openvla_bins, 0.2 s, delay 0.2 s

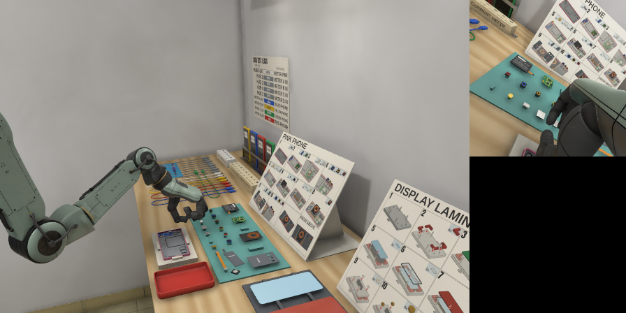R -142 211 1234, 6 95 30, 98 -12 17, 3, tips 22 41 129, 24 72 131, 8 53 89, -13 48 80. Camera 603, -5 -95 -29

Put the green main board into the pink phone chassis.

160 124 137 128 127 127 6 128 128 128 128 128 128 128 128 128 128 128 128
